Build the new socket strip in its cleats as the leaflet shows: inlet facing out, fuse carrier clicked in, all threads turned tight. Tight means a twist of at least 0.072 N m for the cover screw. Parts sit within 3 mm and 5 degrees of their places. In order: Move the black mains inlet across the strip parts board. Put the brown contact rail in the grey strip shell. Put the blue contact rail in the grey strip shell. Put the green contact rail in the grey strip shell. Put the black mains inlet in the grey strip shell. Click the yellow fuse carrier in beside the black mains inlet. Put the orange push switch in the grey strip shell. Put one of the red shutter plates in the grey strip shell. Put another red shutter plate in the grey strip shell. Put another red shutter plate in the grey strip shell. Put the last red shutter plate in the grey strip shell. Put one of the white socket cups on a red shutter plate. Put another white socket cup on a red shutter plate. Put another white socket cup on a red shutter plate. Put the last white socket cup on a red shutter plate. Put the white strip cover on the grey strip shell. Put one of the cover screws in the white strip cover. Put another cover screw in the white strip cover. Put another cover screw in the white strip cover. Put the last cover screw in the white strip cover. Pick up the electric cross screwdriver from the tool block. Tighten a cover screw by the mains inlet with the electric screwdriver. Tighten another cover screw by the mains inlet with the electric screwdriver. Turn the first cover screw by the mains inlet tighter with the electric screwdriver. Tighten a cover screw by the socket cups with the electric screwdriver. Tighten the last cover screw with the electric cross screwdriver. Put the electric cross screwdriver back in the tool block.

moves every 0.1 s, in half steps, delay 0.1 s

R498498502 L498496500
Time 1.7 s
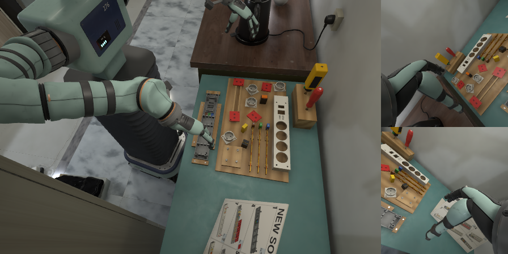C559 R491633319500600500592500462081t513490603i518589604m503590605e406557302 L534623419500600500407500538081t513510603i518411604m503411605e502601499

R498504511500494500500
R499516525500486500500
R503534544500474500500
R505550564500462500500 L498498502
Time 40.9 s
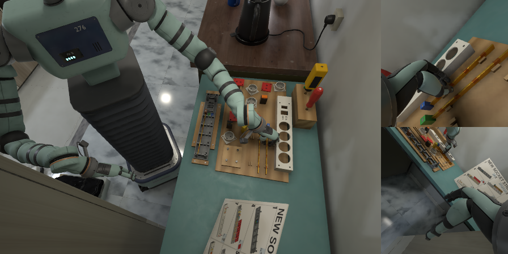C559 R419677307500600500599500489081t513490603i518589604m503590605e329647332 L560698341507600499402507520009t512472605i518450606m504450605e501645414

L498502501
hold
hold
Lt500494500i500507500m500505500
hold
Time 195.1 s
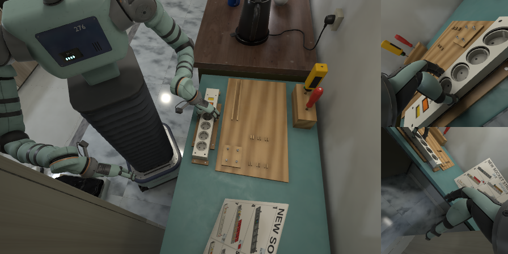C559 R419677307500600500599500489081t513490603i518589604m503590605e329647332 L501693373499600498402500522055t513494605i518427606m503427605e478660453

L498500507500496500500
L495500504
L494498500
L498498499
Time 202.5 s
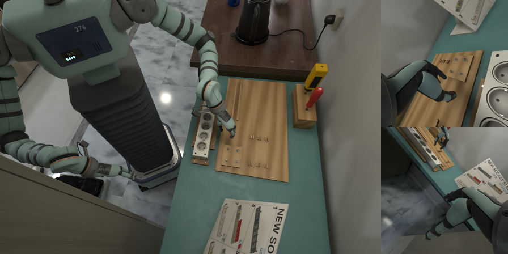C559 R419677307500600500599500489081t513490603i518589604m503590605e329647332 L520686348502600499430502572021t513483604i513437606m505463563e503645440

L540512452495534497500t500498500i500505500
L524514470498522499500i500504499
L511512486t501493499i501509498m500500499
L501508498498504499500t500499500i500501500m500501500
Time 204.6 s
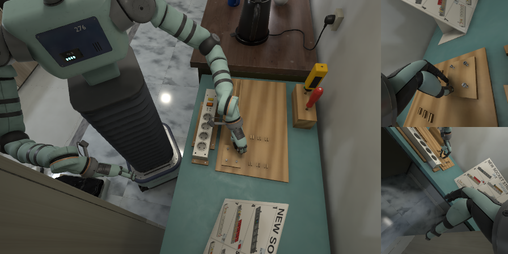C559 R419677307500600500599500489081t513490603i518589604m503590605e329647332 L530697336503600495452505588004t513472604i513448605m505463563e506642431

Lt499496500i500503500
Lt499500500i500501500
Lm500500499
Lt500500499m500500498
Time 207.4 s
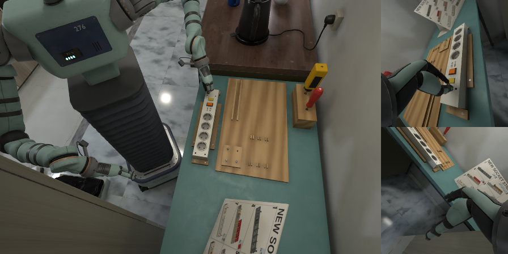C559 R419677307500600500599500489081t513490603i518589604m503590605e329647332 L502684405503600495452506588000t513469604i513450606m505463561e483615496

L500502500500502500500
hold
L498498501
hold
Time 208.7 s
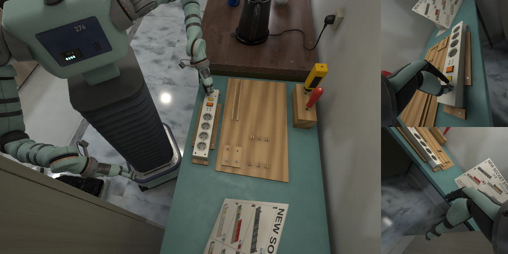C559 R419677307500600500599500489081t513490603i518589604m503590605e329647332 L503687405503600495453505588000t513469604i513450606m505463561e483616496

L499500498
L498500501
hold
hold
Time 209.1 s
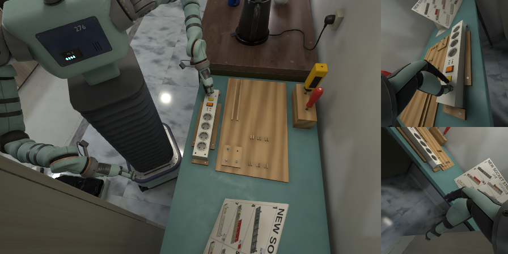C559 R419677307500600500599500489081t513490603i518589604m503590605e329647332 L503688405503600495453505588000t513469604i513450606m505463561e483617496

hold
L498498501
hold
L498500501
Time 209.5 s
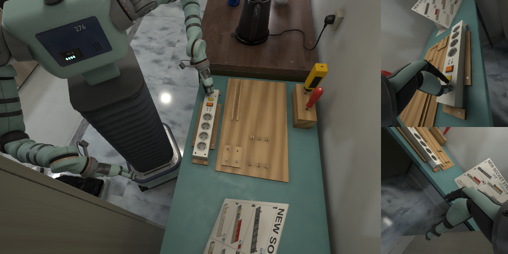C559 R419677307500600500599500489081t513490603i518589604m503590605e329647332 L503688405502600495453505588000t513469604i513450606m505463561e483617496

hold
L496500501
L496502501
hold
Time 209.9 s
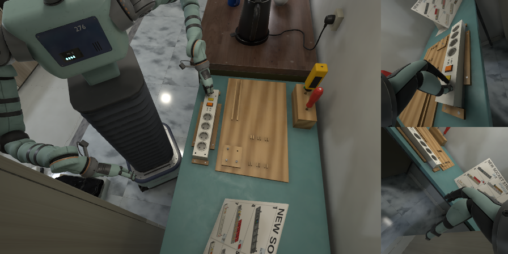C559 R419677307500600500599500489081t513490603i518589604m503590605e329647332 L502689405502600495453505588000t513469604i513450606m505463561e483617496

Lt500499500
L498498501t500501500i500499500
Lt500502500i500498500
Lt500502500i500497500
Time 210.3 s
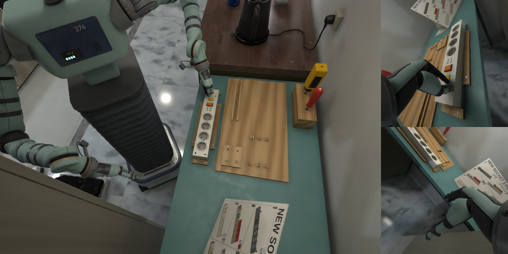C559 R419677307500600500599500489081t513490603i518589604m503590605e329647332 L502689405502600495453505588001t513470605i513449606m505463561e483618496

Lt500504500
Lt500505500i499496500
Lm500500501
Lt500503500i500498500
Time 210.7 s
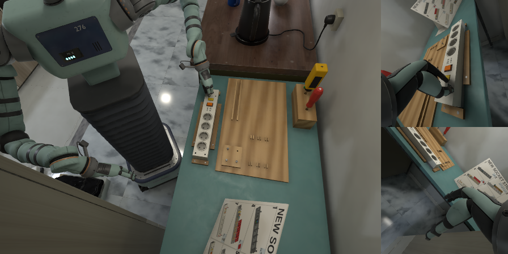C559 R419677307500600500599500489081t513490603i518589604m503590605e329647332 L502689405502600495453505588007t513474605i513446605m505463561e483618496

hold
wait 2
L500484492500502500500
L504472478500506500500
L512480448500514500500
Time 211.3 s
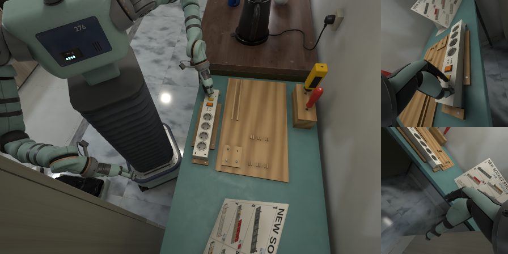C559 R419677307500600500599500489081t513490603i518589604m503590605e329647332 L503688405502600495454505588010t513476605i513445605m505463562e484617495

L519494423500522500500
L523500410500526500500
L523500405500528500500
L524498405500528500500
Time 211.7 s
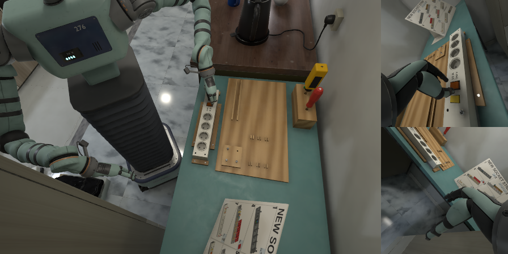C559 R419677307500600500599500489081t513490603i518589604m503590605e329647332 L506687390502600495467505594010t513476605i513445605m505463562e499617482

L522498406500528500500
L522498408500528500500
L524496407498528501500
L524496407498528501500
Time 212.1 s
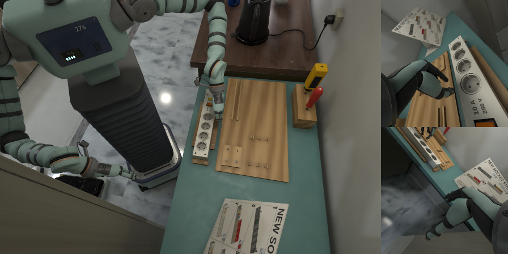C559 R419677307500600500599500489081t513490603i518589604m503590605e329647332 L512688369501600496488504599010t513476605i513445605m505463562e514616461

L524496407499528498500
L523496410499528498500
L517498418500524500500
L511502438498518501500
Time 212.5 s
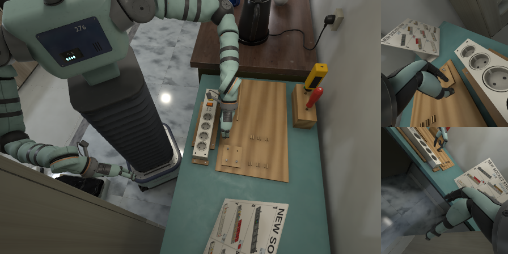C559 R419677307500600500599500489081t513490603i518589604m503590605e329647332 L518688348500600496510504599010t513476605i513445605m505463562e519617440

L505506461498512499500
L501508483499506498500
L499508496
L498506501
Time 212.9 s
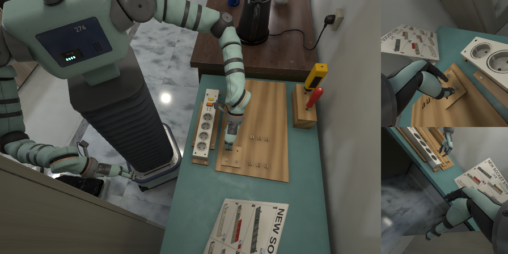C559 R419677307500600500599500489081t513490603i518589604m503590605e329647332 L520690338499600495520505598010t513476605i513445605m505463562e518622430

L498502501
L498500501
hold
hold
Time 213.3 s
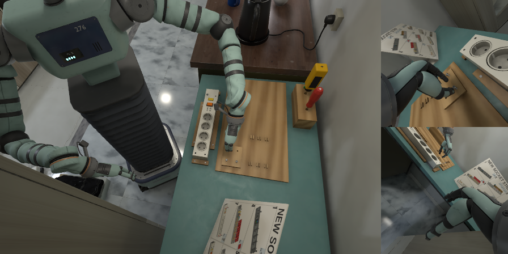C559 R419677307500600500599500489081t513490603i518589604m503590605e329647332 L520691338499600495520505598010t513476605i513445605m505463562e518623430

L497496503
L497498503
L497510503
L497522503
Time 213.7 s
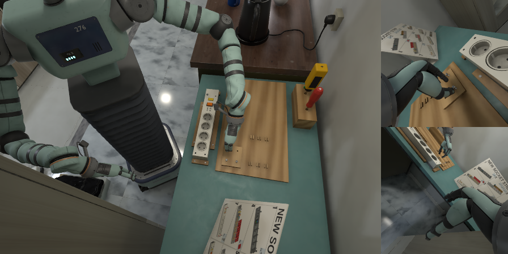C559 R419677307500600500599500489081t513490603i518589604m503590605e329647332 L520692338499600495520505598010t513476605i513445605m505463562e518623430

L498520501
L498510501
L498502501
hold
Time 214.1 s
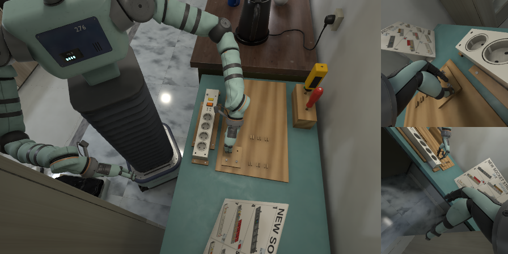C559 R419677307500600500599500489081t513490603i518589604m503590605e329647332 L520696338499600495520505598010t513476605i513445605m505463562e517626429

hold
Lt500496500i500503500
Lt500494500i500505500
Li500505500
Lt500495500i500506500
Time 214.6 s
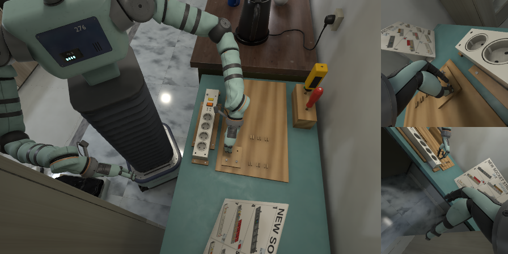C559 R419677307500600500599500489081t513490603i518589604m503590605e329647332 L520696338499600495520505598004t513472605i513448606m505463562e516626429

Lt500495500i501506500
Lt500495500i501506500
Lt500499499i500502499
Li500502498m500500499
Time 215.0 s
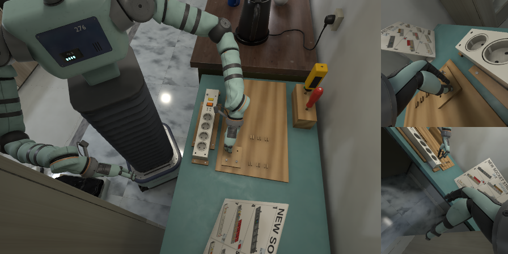C559 R419677307500600500599500489081t513490603i518589604m503590605e329647332 L520696338499600495520505598000t512470605i513451607m505463562e516626429

hold
hold
hold
hold
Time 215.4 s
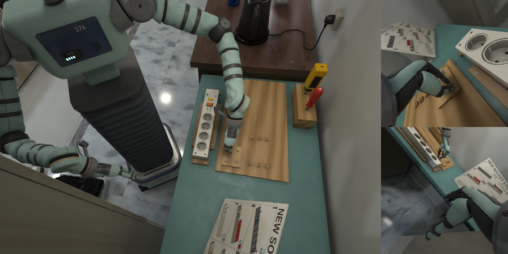C559 R419677307500600500599500489081t513490603i518589604m503590605e329647332 L520696338499600495520505598001t512471604i513452605m505463561e516626429

hold
L496496501
hold
hold
L496476501500502500500
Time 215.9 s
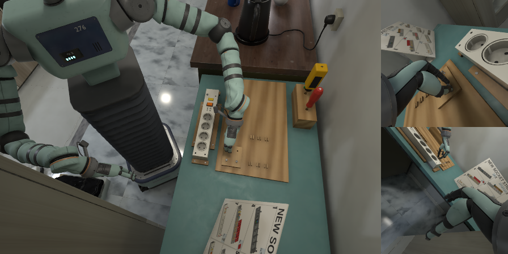C559 R419677307500600500599500489081t513490603i518589604m503590605e329647332 L520696338499600495520505598001t512471604i513452605m505463561e516626429

L497454505500504500500
L496438522500512500500
L492436544500524500500
L490454572500542500500
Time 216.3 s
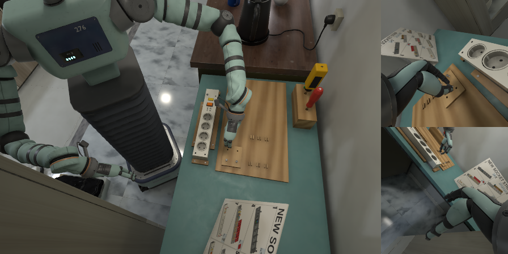C559 R419677307500600500599500489081t513490603i518589604m503590605e329647332 L519687341499600495526505596001t512471604i513452605m505463561e519621432

L486476592501556502500
L484488599501562502500
L486496600501564502500
L486498600501564502500
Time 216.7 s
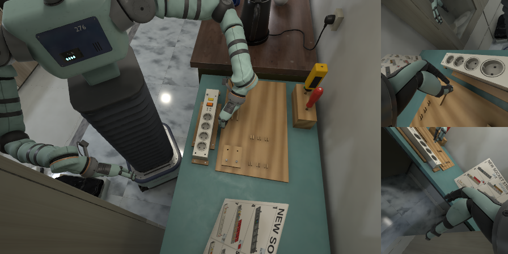C559 R419677307500600500599500489081t513490603i518589604m503590605e329647332 L517682361498600496563505578001t512471604i513452605m505463561e519614444

L485498603500562500500
L485498603500562500500
L485498601502562501500
L486498600502562501500
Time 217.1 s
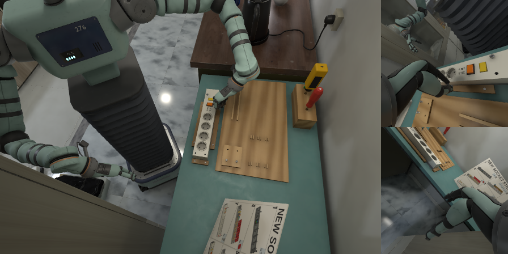C559 R419677307500600500599500489081t513490603i518589604m503590605e329647332 L514682383496600497591505541001t512471604i513452605m505463561e518610453

L487498594502558499500
L489502574502546499500
L491504553502532501500
L493508531501520502500
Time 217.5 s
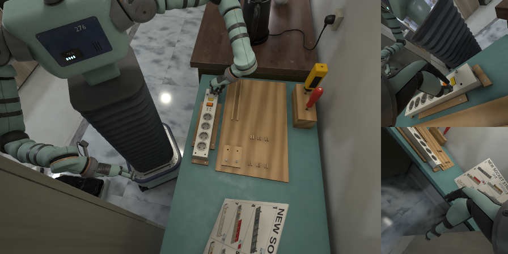C559 R419677307500600500599500489081t513490603i518589604m503590605e329647332 L512683401496600499600504503001t512471604i513452605m505463561e517604458

L496510514
L497508505502502499500
hold
L499500502
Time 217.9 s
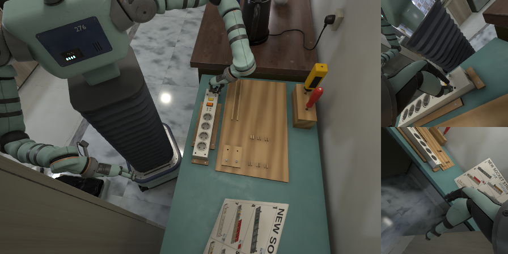C559 R419677307500600500599500489081t513490603i518589604m503590605e329647332 L512685403495600500600505497001t512471604i513452605m505463561e517605458

hold
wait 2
L498498501
L498500501
L499502502
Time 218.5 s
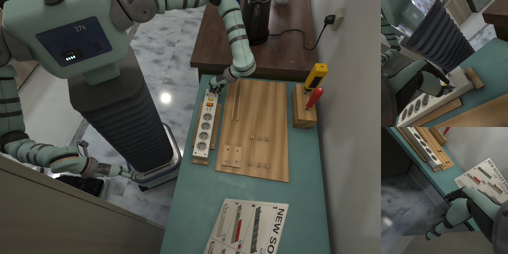C559 R419677307500600500599500489081t513490603i518589604m503590605e329647332 L512686404495600500600505497001t512471604i513452605m505463561e517606458

L499502502
L496500501
L496500499
hold
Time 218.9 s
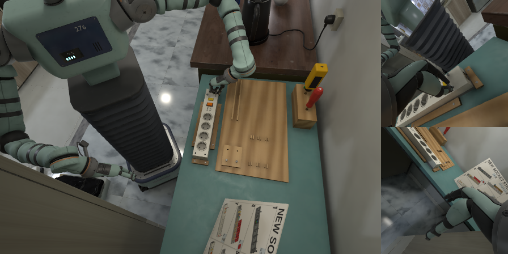C559 R419677307500600500599500489081t513490603i518589604m503590605e329647332 L512687404495600500600505497001t512471604i513452605m505463561e517607458

L496498499
L496498501
L498500501
hold
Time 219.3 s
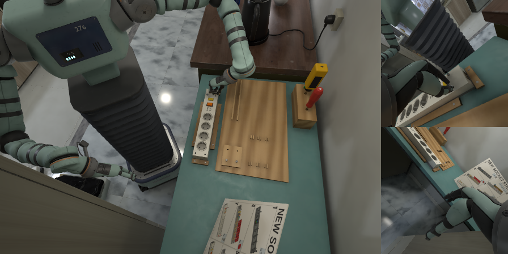C559 R419677307500600500599500489081t513490603i518589604m503590605e329647332 L512687404495600500600505497001t512471604i513452605m505463561e517607458

hold
hold
L497492503
L497488503
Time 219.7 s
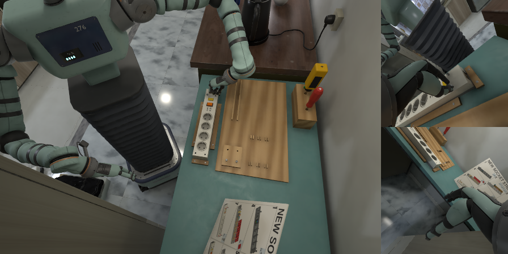C559 R419677307500600500599500489081t513490603i518589604m503590605e329647332 L512687403495600500600505497000t512471604i513452605m505463561e517608458

L498488501
L498490501
hold
hold
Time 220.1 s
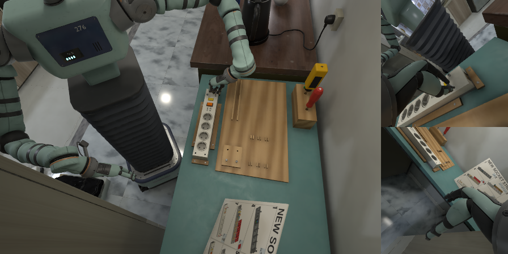C559 R419677307500600500599500489081t513490603i518589604m503590605e329647332 L512686404495600500600505497000t512471604i513452605m505463561e517606458

hold
L498498501
L498500501
L499502502
L499502502
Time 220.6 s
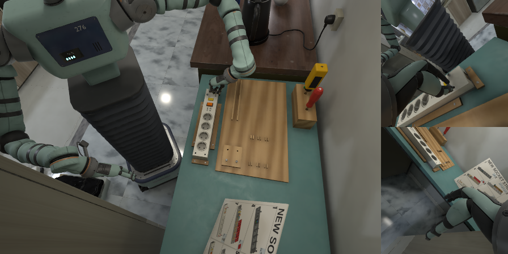C559 R419677307500600500599500489081t513490603i518589604m503590605e329647332 L512686404495600500600505497000t512471604i513452605m505463561e517606458

L498500501
L498500499
hold
L496498501
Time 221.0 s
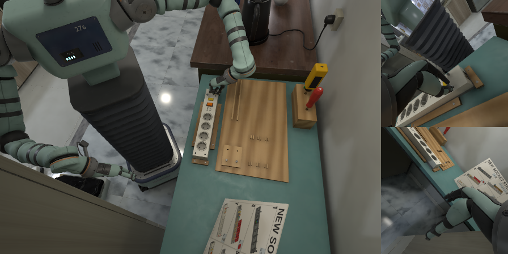C559 R419677307500600500599500489081t513490603i518589604m503590605e329647332 L512687403495600500600505497000t512471604i513452605m505463561e517607458

L496498501
L496500501
hold
hold
hold
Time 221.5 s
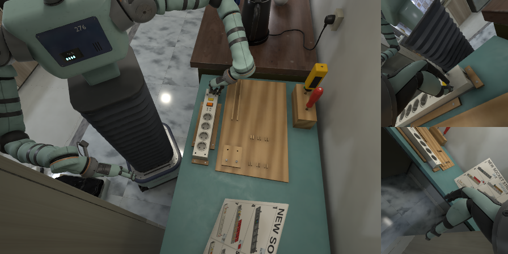C559 R419677307500600500599500489081t513490603i518589604m503590605e329647332 L512688403495600500600505497000t512471604i513452605m505463561e517608458

L500496500
L501498502
hold
L498500501
L498500501
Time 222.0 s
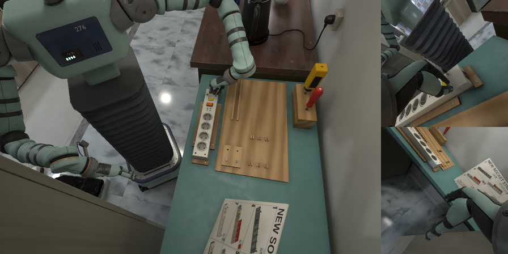C559 R419677307500600500599500489081t513490603i518589604m503590605e329647332 L512688404495600500600505497000t512471604i513452605m505463561e517608458

L496500501
L495500504
L497500503i500501500
Lt500499500i500501500
